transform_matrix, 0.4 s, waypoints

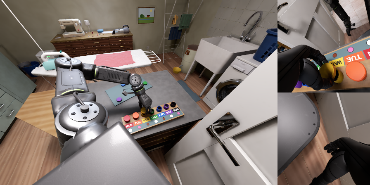R 42 -260 356, -49 -8 -87, 87 -2 -49, 81, tips 13 -10 103, 18 89 104, 3 90 105, -11 90 102, -24 88 86. L 339 273 867, 0 0 -100, -3 100 0, 34, tips 12 -15 104, 20 -61 106, 5 -63 105, -8 -36 47, -18 -35 43. Base. Head 48 47. Camera 104 61 1362, 46 51 -73, 74 -67 0
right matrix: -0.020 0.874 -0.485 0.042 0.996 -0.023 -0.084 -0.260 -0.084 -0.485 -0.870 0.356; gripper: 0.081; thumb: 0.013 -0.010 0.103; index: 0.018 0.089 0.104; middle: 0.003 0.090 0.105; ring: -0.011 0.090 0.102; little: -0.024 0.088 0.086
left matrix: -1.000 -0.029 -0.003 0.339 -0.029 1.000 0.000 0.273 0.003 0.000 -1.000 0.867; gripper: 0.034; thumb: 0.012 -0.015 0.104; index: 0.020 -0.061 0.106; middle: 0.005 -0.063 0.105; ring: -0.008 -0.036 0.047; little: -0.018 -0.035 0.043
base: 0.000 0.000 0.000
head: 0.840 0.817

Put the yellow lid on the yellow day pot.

right matrix: -0.020 0.874 -0.485 0.041 0.996 -0.023 -0.083 -0.260 -0.084 -0.485 -0.871 0.356
left matrix: -1.000 -0.029 -0.003 0.338 -0.029 1.000 -0.001 0.272 0.003 -0.001 -1.000 0.852; gripper: 0.020; thumb: 0.014 -0.032 0.101; index: 0.019 -0.052 0.104; middle: 0.005 -0.056 0.103; little: -0.018 -0.034 0.043
